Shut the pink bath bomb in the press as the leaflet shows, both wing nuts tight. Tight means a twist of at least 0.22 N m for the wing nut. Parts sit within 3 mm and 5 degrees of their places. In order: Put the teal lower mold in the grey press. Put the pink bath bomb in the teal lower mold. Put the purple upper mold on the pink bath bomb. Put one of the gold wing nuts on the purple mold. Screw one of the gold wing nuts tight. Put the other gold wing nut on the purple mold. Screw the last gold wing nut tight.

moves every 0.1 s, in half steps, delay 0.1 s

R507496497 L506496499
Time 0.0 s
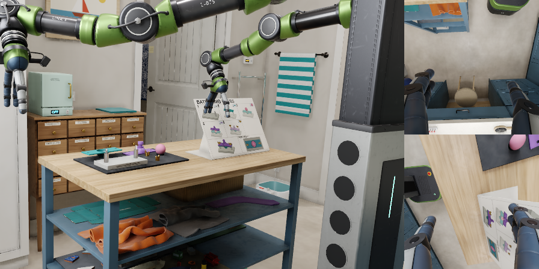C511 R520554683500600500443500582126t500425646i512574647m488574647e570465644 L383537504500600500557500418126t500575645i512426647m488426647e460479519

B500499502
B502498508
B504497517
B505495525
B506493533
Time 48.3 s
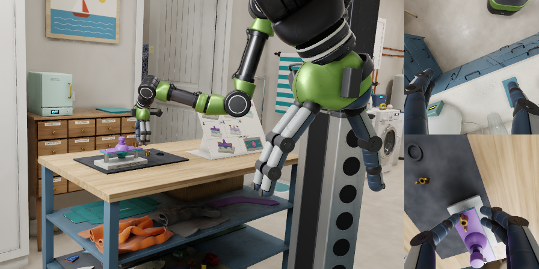C511 R443584649500600500547500412037t500470646i512523647m488523647e537538629 L538536361500600500597500524126t500575645i512426647m488426647e551478438

R498500468t500506499
R486500470500498500500t500507499
R475500474t500507499
R462500485t500507499
R463500499498496500500
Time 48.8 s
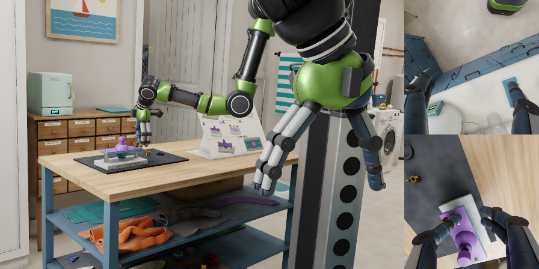C511 R442584643500600501548501412030t500476646i512523647m488523647e536538628 L538536361500600500597500524126t500575645i512426647m488426647e551478438

R466500513
R474500525t500498500
R484500534500498500500t500496501
R495500538t500494501
R509500537500498500500t500493501
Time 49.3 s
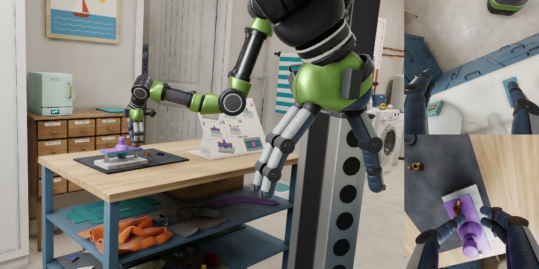C511 R436584645500600500549500413025t500481644i512523647m488523647e531537629 L538537361500600501597500524126t500575645i512426647m488426647e551478438

R519502535500498500500t500492501
R529502525500498500500t500493501
R536502515500498500500t500494501
R539500503500498500500t500497501
R535500493
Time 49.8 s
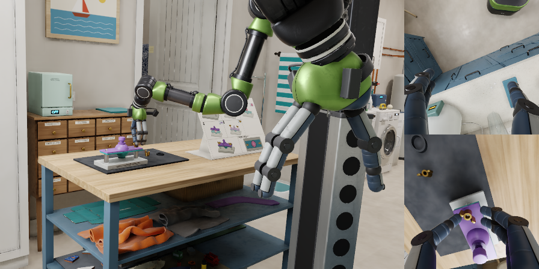C511 R439585650500600500551500414034t500472645i512523647m488523647e535538630 L537537361500600501597500524126t500575645i512426647m488426647e551478438

R518500497t500502500
R497502505496500501500t500505500
R476504513483500507500t500507499
R467504517470500514500t500503499
R469504516474500513500t500505498i500496499m500496499
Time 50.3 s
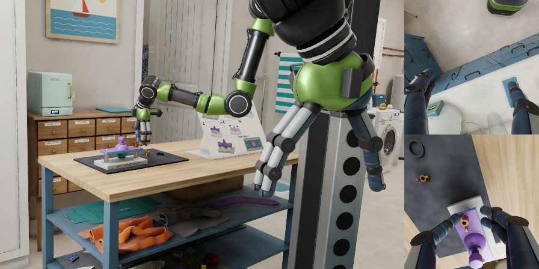C511 R441585651498600495552497414033t500473646i512523647m488523647e536538630 L538537361500600501597500524126t500575645i512426647m488426647e551478438

R476506513t500506498i500493499m500493499
Rt500503500i500498500m500498500
R494504503t500501500
Rt500504500i500498500m500498500
R500500502t500501501i500501501m500501501
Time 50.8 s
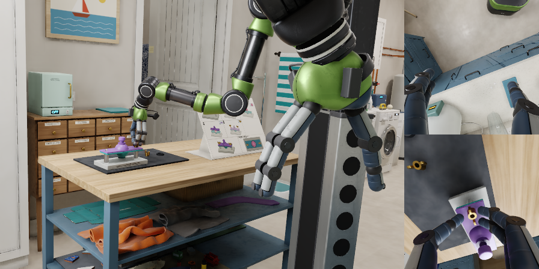C511 R437586652493599486552492415025t500477645i512520646m488520646e535538631 L538536361500600500597500524126t500575645i512426647m488426647e551478438

hold
Rm500502500
Rt500505500i500495500m500495500
R500500502498502500500
R500500502498504500500t500506500i500494500
Rt500505500i500494500m500494500
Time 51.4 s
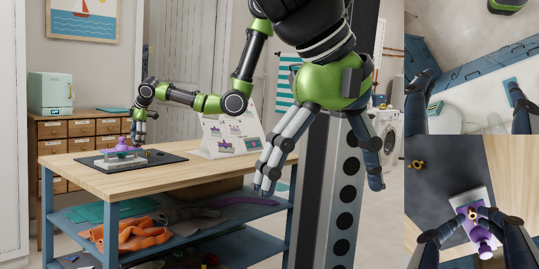C511 R436586652493599486551492415017t500483646i512516647m488516647e535538632 L538536361500600500597500524126t500575645i512426647m488426647e551478438

R503500504500506500500t500505500i500494500m500494500
R503500504500510500500t500505500i500499500m500499500
R503500504500518500500t500511495i500491496m500491496
R503500504500528500500t500521488i500482491m500482491
R503500504500538500500t500529481i500475487m500474486
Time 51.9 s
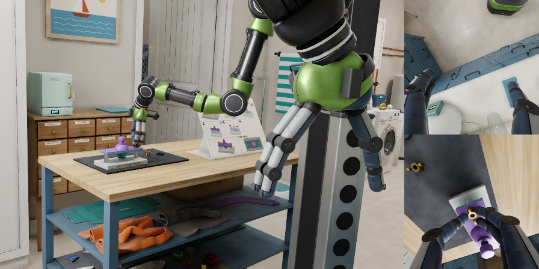C511 R437586652492599486546491412011t500486646i512514647m488515647e534538631 L538537361500600501597500524126t500575645i512426647m488426647e551478438

R502498502500542500500t500528483i500477488m500475487
R502498502500544500500i500477489m500475488
R502498502500544500500t500526485
R502498502500546500500
R502498502500546500500
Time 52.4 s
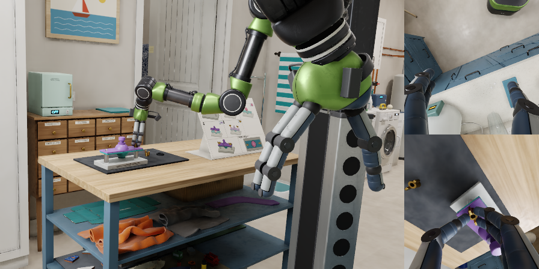C511 R437586652488599490515491401007t500489644i512512646m488514647e532537631 L538536361500600500597500524126t500575645i512426647m488426647e551478438

R502498502500546500500
R502498502500544500500m500474487
R502498502500544500500
R502498502500546500500
R502498502498546500500
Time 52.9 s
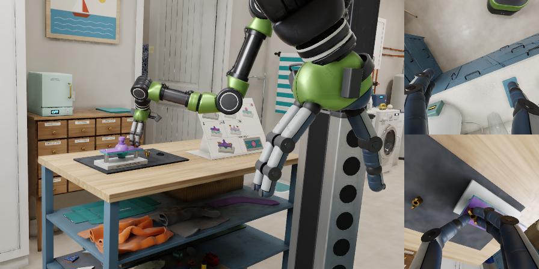C511 R437586652485599494485492401007t500489644i512511646m488514647e529536631 L538536361500600500597500524126t500575645i512426647m488426647e551478438

R500500502498546500500t500525486m500472486
R501502504498546500500m500475487
R500502502498546500500
R501502504498540500500
R501502504498528500500
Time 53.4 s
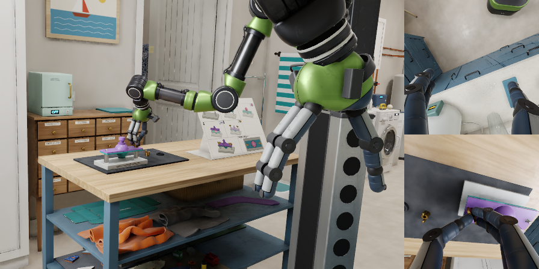C511 R438586652484599499454492412001t500494641i512509646m488514647e524535631 L538537361500600501597500524126t500575645i512426647m488426647e551478438

R501502504498518500500
R501502504498514500500
R501502504498512500500
R501502504498510502500
R501502504498508502500
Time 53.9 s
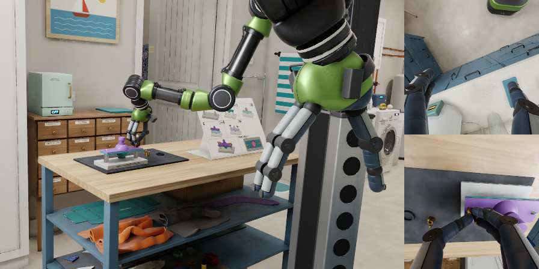C511 R438586652485599502441492419001t500494641i512509646m488515647e522534631 L538537361500600501597500524126t500575645i512426647m488426647e551478438

hold
hold
R499502504498504500500
hold
hold
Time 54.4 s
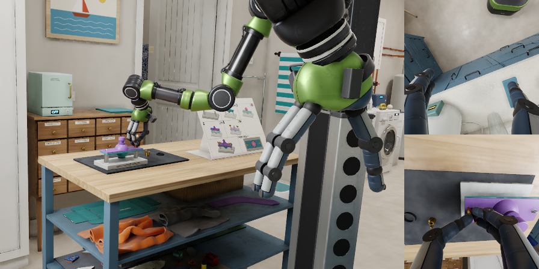C511 R438586652485599502439492421001t500493641i512509646m488515647e522534631 L538537361500600501597500524126t500575645i512426647m488426647e551478438

R501500504500500500500
hold
hold
hold
hold
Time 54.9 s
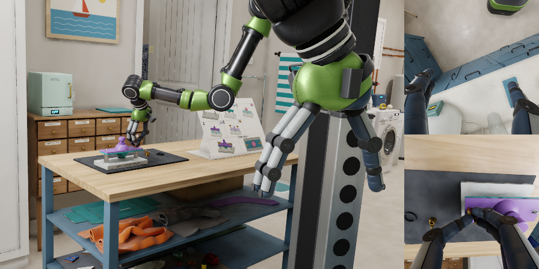C511 R438586652485599503439493421002t500493641i512509646m488515647e521534631 L538537361500600501597500524126t500575645i512426647m488426647e551478438

Rt500515491i500485492m500480490
Rt500501499i500498498m500493496
Rt500487504i500509501m500504499
Rt500484504i500512501m500506499
Rt500482505i500513502m500507500
Ri500507501m500506500
Rt500497500i500502500m500502500
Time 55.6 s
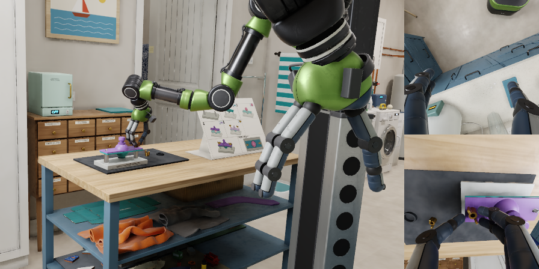C511 R438586652485599503439493421026t500478646i512521647m488521646e521534631 L537536361500600500597500524126t500575645i512426647m488426647e551478438

Rt500501500
R502498500498496502500m500499500
R500498502498488502500t500502500
R501492504498482502500m500499500
R501484504498478500500
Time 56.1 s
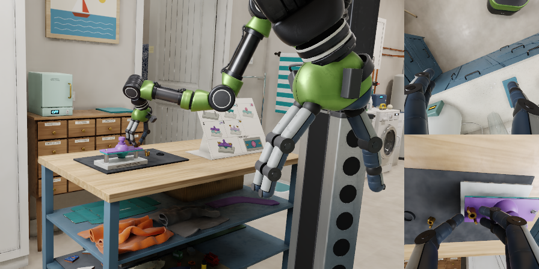C511 R437585652484599501442492419027t500477646i512521646m488522646e522534631 L538537361500600501597500524126t500575645i512426647m488426647e551478438

R501472504493482505500
R503460507483488509500i500499500m500499500
R507464527483500507500
R513478555488510500500
R517508578496520491500
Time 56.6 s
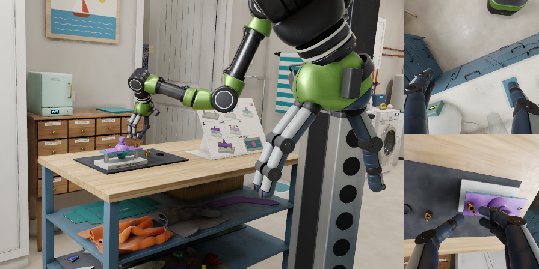C511 R438579654480598493450483415026t500478646i512520646m488521646e525535632 L538537361500600501597500524126t500575645i512426647m488426647e551478438

R520536592501524485500
R521556596504526481500
R521562598506526480500
R520560592506524480500
R521556586507522482500
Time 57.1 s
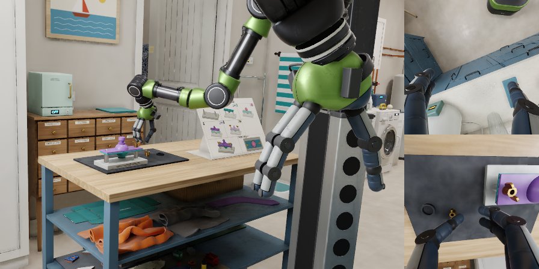C511 R442589675492600497432492427025t500478646i512520646m488520646e518532640 L537536361500600501597500524126t500575645i512426647m488426647e551478438

R517550568505518485500
R514540548504512489500
R505526527503508493500
hold
hold
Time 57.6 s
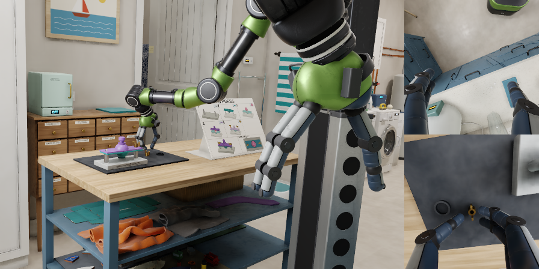C511 R445597685500600499426499433025t500478646i512520646m488520646e512528644 L538536361500600500597500524126t500575645i512426647m488426647e551478438

hold
R502500502
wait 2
R502512502
R502524502
R502532502
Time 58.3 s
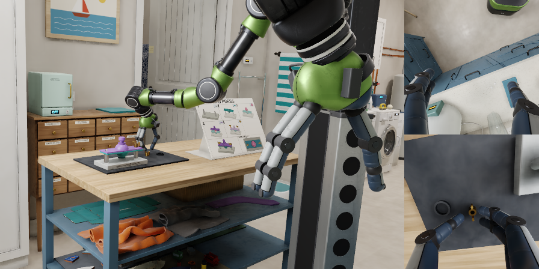C511 R445599685500600500425500433025t500478646i512520646m488520646e512528644 L538536361500600500597500524126t500575645i512426647m488426647e551478438

R500532502
R500522502
hold
hold
Rt500505500i500496500m500497500
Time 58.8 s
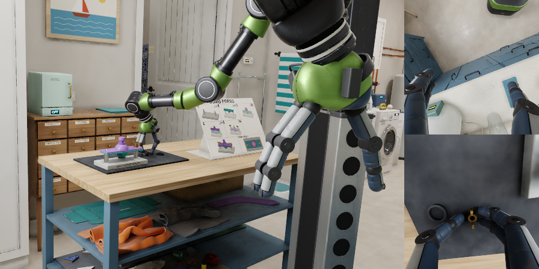C511 R445604685500600499425500433025t500478646i512520646m488520646e511527645 L538536361500600500597500524126t500575645i512426647m488426647e551478438

Rt500506500m500496500
Rt500506500i500495500m500496500
Rt500506500i500495500m500496500
Rt500506500i500495500m500496500
Rt500506499i500495500m500496500
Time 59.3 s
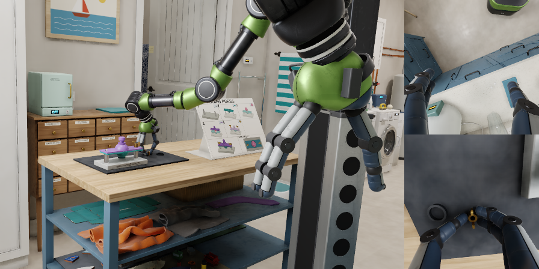C511 R445603685500600500425500433013t500485646i512515647m488516646e511527645 L538536361500600500597500524126t500575645i512426647m488426647e551478438

Rt500501499i500495500m500496500
Rt500503498i500498499m500499499
Rt500507497i500497498m500496498
Rt500510496i500495497m500495497
Rm500494498
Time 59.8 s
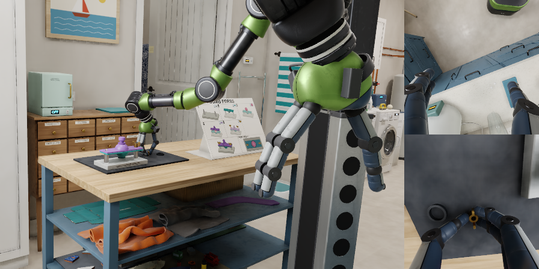C511 R445604685500600500425500433009t500488645i512513646m488515646e511527645 L538536361500600500597500524126t500575645i512426647m488426647e551478438

Rt500508497i500494498m500493498
hold
hold
R502484502500498500500
R500466498500494500500
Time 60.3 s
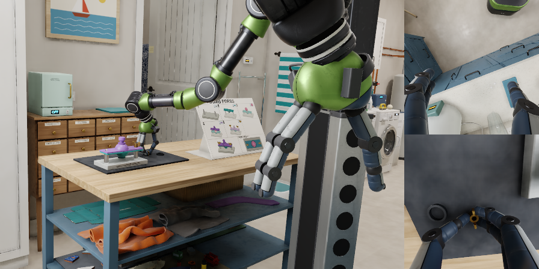C511 R445603685500600500426500433008t500489645i512513646m488515646e511527645 L538536361500600500597500524126t500575645i512426647m488426647e551478438

R491446483500478500500
R479434463500460500500
R468436443498440500500
R462442430498428500500
R459448424498420500500
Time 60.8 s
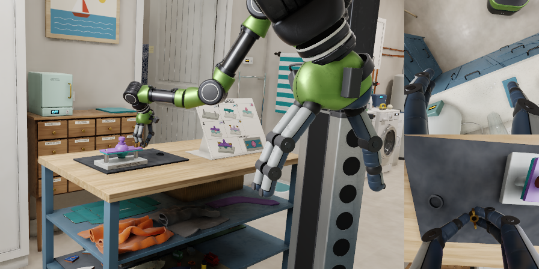C511 R440591676500600499450499413008t500489645i512512646m488515646e514530639 L538536361500600500597500524126t500575645i512426647m488426647e551478438

R456452423498418500500
R456452423498416500500
R457454425496416501500
R457454425496418501500
R457452425496418501500
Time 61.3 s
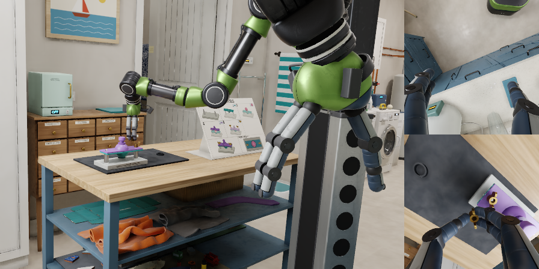C511 R431581661501600498504498400008t500489645i512512646m488515646e516532634 L538536361500600500597500524126t500575645i512426647m488426647e551478438

R456452423498418500500
R456452423498416500500
R456452423496416501500
R456452423496418501500t500506498m500492497
R456454423496418501500
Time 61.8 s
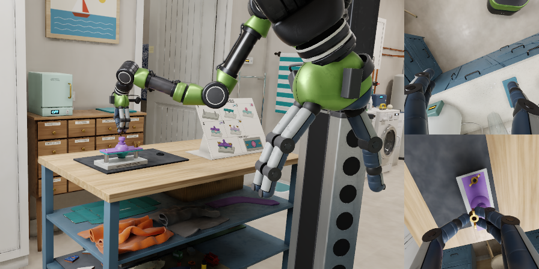C511 R420570642503600497566496425008t500489645i512512646m488515646e515531629 L538537361500600500597500524126t500575645i512426647m488426647e551478438

R457460425496418501500
R460490430496424501500
R466528441496436501500
R481568463498458500500
R491590483
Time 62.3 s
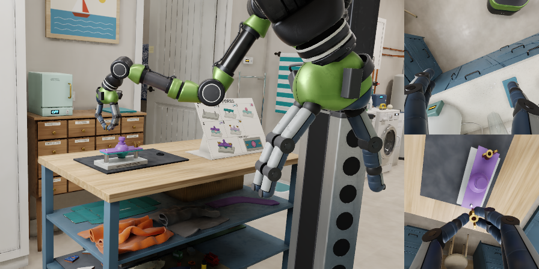C511 R412569629505600498594495465008t500488645i512512646m488514646e511529627 L538537361500600500597500524126t500575645i512426647m488426647e551478438

R500586498
R503568504
R503540504498500502500
hold
hold
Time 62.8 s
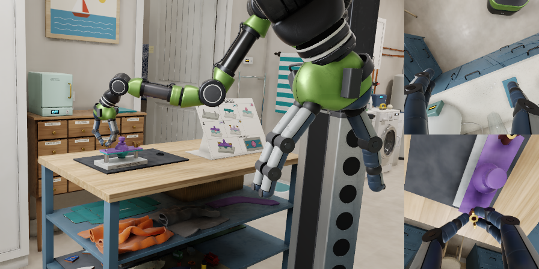C511 R411584627505600498595495471008t500488645i512512646m488514646e512530627 L538536361500600500597500524126t500575645i512426647m488426647e551479438

hold
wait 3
R503500504
R505502503500500502500
R505504503
R503506504
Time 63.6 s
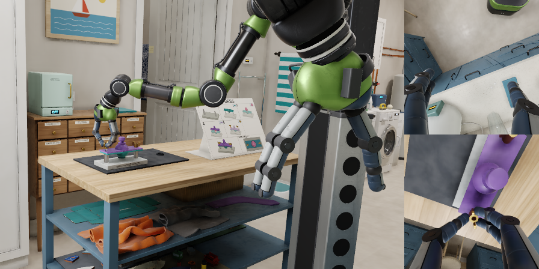C511 R411584628504600498595496470008t500488645i512512646m488514646e512530627 L538536361500600500597500524126t500575645i512426647m488426647e551478438

R502508502
R500510502
hold
hold
hold
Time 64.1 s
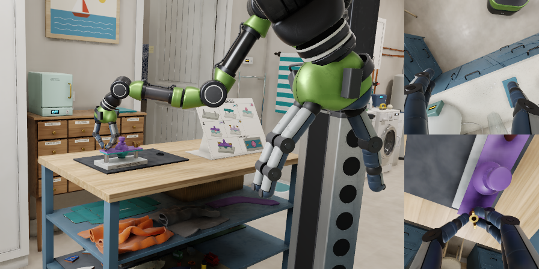C511 R411586627504600498595496470008t500488645i512512646m488514646e513530627 L538536361500600501597500524126t500575645i512426647m488426647e551478438

R503500504500516500500
R503498504500534500500
R503498504500546500500
R503498504500548500500
R503498504500548500500
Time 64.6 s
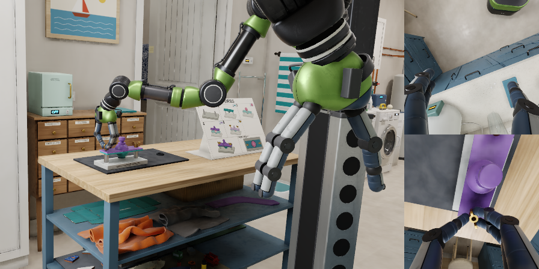C511 R412586628503600497588496453007t500488645i512511646m488514646e512530626 L537537361500600500597500524126t500575645i512426647m488426647e551478438

R503498504500550500500
R503498504500550500500
R503498504500550500500
R503498504500550500500
R503498504500550500500
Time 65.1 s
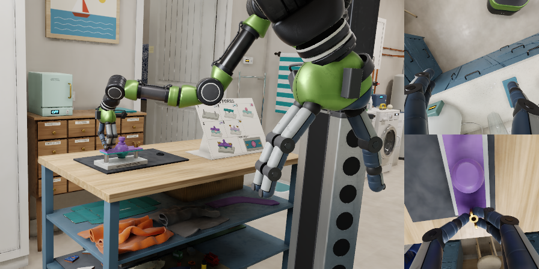C511 R412586628502600496565496424007t500488645i512511646m488514646e509528625 L538536361500600500597500524126t500575645i512426647m488426647e551478438

R503498504500550500500
R502498502500550500500
R502498502500550500500
R503498504500546500500t500505499i500497499m500494498
R503498504500532500500t500502499i500499499m500498499
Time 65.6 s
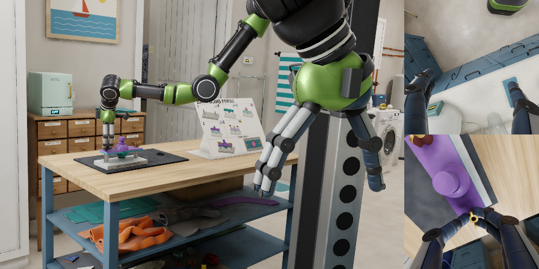C511 R412586628500600495533496406007t500488645i512511646m488514646e505525623 L538536361500600500597500524126t500575645i512426647m488426647e551479438

Rt500499500i500501500m500501500
R500498502t500498500i500502500m500502500
R500498502500502500500t500496500i500503500m500503500
Rt500495500i500504500m500504500
Rt500492500i500508500m500506500
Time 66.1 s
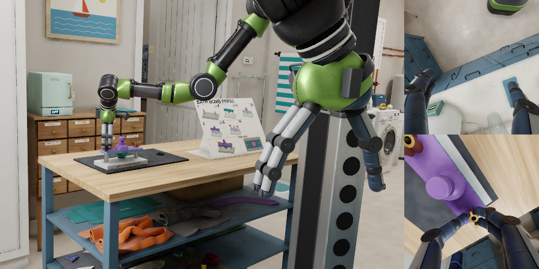C511 R412586628499600496523496403013t500485645i512514646m488517646e503524623 L538536361500600500597500524126t500575645i512426647m488426647e551479438

Ri500508500m500503500
Ri500505500
hold
R502498502500498500500t500497500i500503500m500502500
R505490493504490499500t500497500
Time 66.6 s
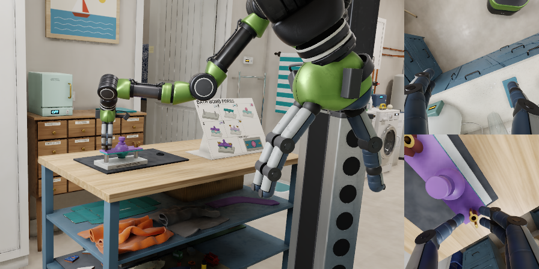C511 R412586628499600496523496403026t500478645i512521646m488521646e503524623 L538537361500600501597500524126t500575645i512426647m488426647e551479438

R507482484508480500500m500502500
R507484484508482500500
Rm500501500
R504496499
hold
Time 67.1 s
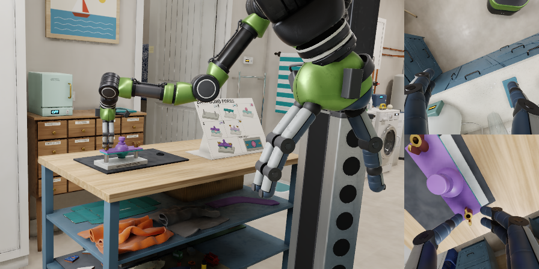C511 R413583625500600500532500405031t500475646i512524646m488523647e505525621 L538537361500600501597500524126t500575645i512426647m488426647e551479438

hold
R513500502
R524500499500498500500
R533500492
R529498484
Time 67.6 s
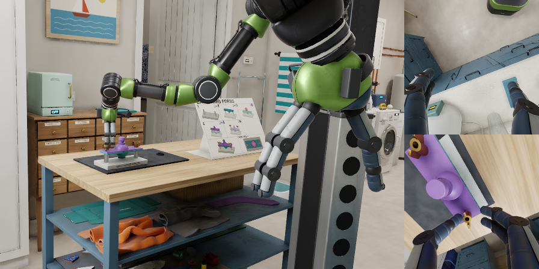C511 R415584625500600500533500405031t500475646i512524646m488523647e506526621 L537537361500600501597500524126t500575645i512426647m488426647e551479438

R522500475
R510500469500498500500
R500500467t500503499
R490500469t500504499
R477500476498498500500t500505499
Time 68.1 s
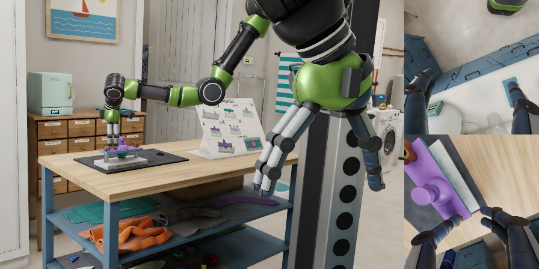C511 R418584620500600501533501406034t500472646i512524646m488523647e510528620 L538536361500600500597500524126t500575645i512426647m488426647e551478438

R466498484498496500500t500505499
R463500499
R465500511t500501500
R472500526
R482500534498498500500t500497501
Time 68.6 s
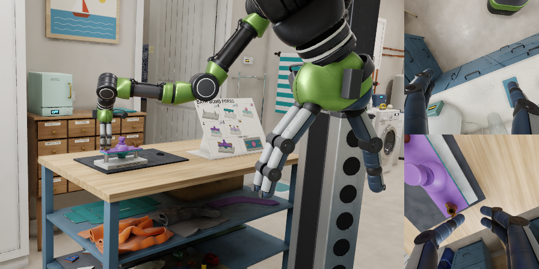C511 R412584618500600500535500406027t500479644i512524646m488523647e503524618 L537537361500600501597500524126t500575645i512426647m488426647e551478438

R495500538
R507500537500496500500t500495502
R521500533t500494502
R530500529t500493502
R536502517500498500500t500494501
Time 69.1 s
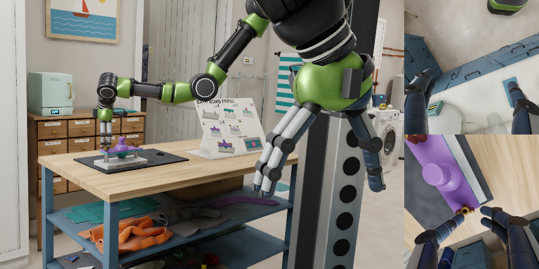C511 R412584624500600500537500407029t500477646i512524646m488523647e503524620 L538537361500600501597500524126t500575645i512426647m488426647e551479438

R540500504
R537500491500498500500t500498500
R531500480t500501500
R517500472
R506500468500498500500t500504499
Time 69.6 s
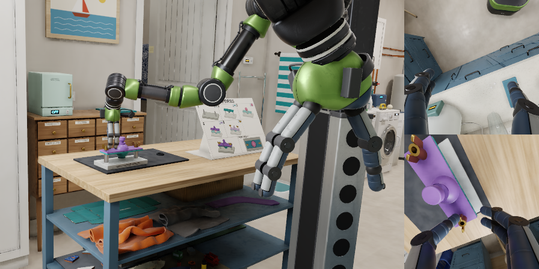C511 R419584623500600500538500407037t500470647i512524646m488523647e511529621 L538536361500600501597500524126t500575645i512426647m488426647e551478438

R494500471t500505499
R482500473t500507498
R471500479498498500500
R461498487t500507498
R462500503498496500500t500503499
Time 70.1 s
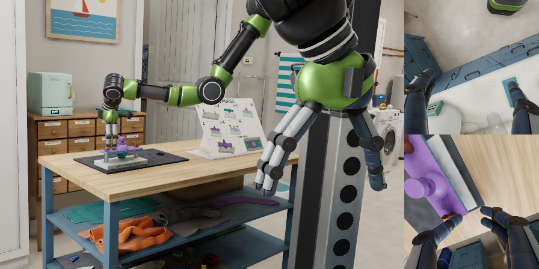C511 R416584617500600500538500408029t500477645i512524646m488523647e507526618 L538536361500600500597500524126t500575645i512426647m488426647e551478438

R467500517t500501500
R477500529t500498501
R488498535500498500500t500496502
R501498538500496500500t500495502
R511500537t500494502
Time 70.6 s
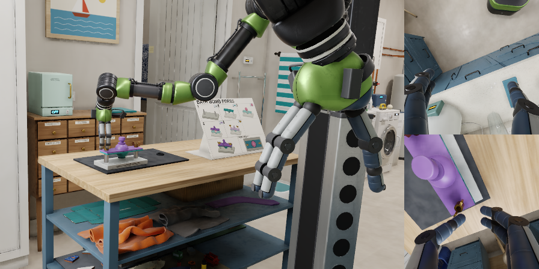C511 R411584621500600500540500408026t500480644i512524646m488523647e503524619 L538537361500600500597500524126t500575645i512426647m488426647e551479438

R523502532t500493502
R531502523t500493502
R539502511500498500500t500494501
R538500499
R534500487500498500500
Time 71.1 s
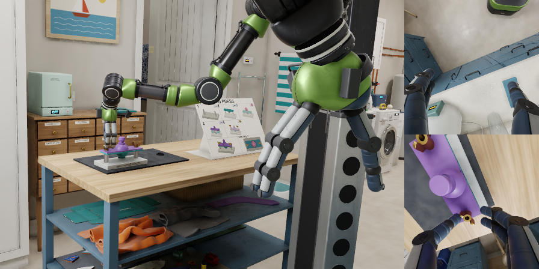C511 R415584625500600500542500409035t500472646i512524646m488523647e508527622 L537536361500600500597500524126t500575645i512426647m488426647e551479438

R526498477t500502500
R512500469500498500500t500504499
R502500467t500505499
R490500471t500507499
R479498474498498500500t500507499
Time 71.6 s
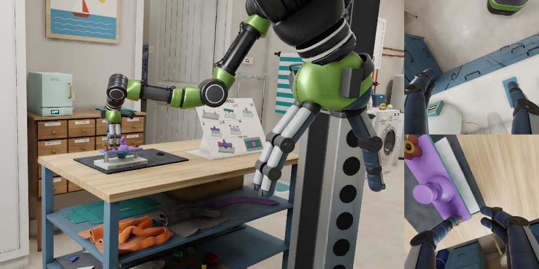C511 R419584620500600501542500409036t500470646i512524646m488523647e512529620 L538536361500600500597500524126t500575645i512426647m488426647e551478438

R466498482498496500500t500508499
R460500494t500505499
R463500509
R470500522t500499500
R482498532498498502500
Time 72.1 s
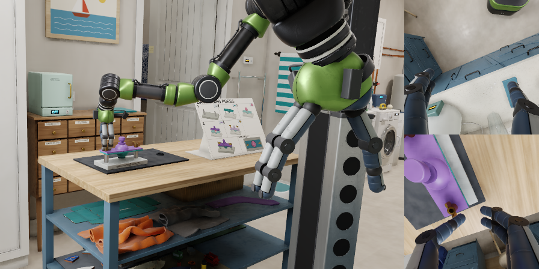C511 R412584618500600500544500410026t500481644i512524646m488523647e506526619 L537537361500600501597500524126t500575645i512426647m488426647e551478438

R495500538t500495501
R505500538500496502500t500494501
R517500535t500493501
R528500527t500493501
R534502518500498498500t500494501
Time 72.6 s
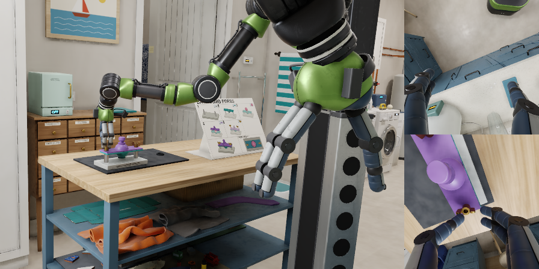C511 R412584624499600500545500411029t500477645i512524646m488523647e506526621 L538537361500600501597500524126t500575645i512426647m488426647e551479438

R538502507t500495501
R538502495t500498501
R531500482500498500500
R521500473t500503500
R508500468500498500500t500505500
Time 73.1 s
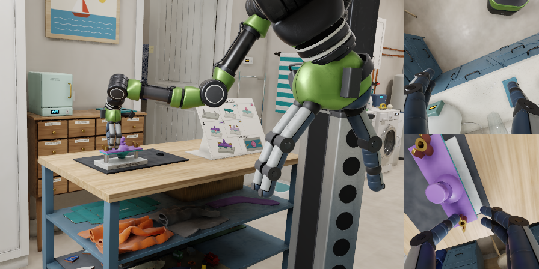C511 R419584624500600500547500411037t500469646i512524646m488523647e512530622 L538536361500600500597500524126t500575645i512426647m488426647e551479438

R498500468t500506499
R484498472t500507499
R473500477498496500500t500508499
R460498485t500508499
R461500499t500504499
